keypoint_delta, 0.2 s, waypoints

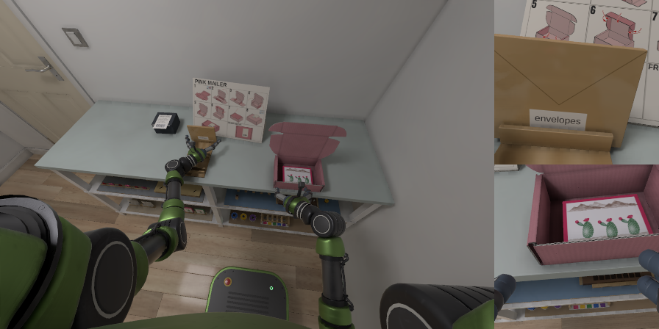R 183 670 342, 9 65 76, 99 0 -12, 99, tips 0 -59 145, 12 57 147, -12 57 147. L -235 716 680, 12 8 99, 99 0 -12, 126, tips 0 88 137, 12 -87 138, -12 -87 139. Base. Head 7 54. Camera 1586, 0 81 58, 100 0 0

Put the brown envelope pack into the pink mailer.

R500500500495500501504500500t500500500i500500500m500500500 L480508508500486501500486502t500500500i500500500m500500500 B500500500 E499500
